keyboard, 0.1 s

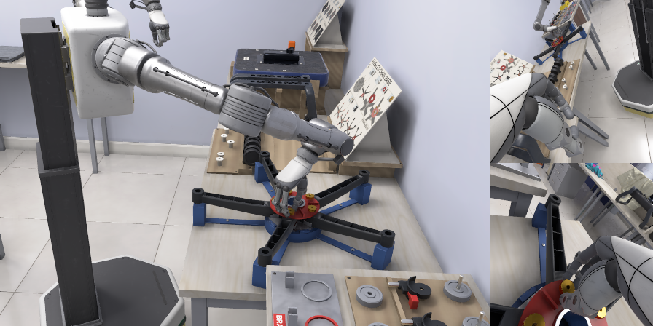R 156 748 1170, 1 100 0, -81 0 -59, 17, tips 16 33 134, 26 68 135, 5 64 134, -11 47 60. L -360 528 2118, 0 100 0, -54 0 84, 4, tips 17 -36 122, 19 -66 124, 7 -47 80, -11 -43 71. Base. Camera 1620, 2 46 89, 100 -4 0

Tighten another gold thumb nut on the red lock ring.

R> middle 0 1 0 L> x1
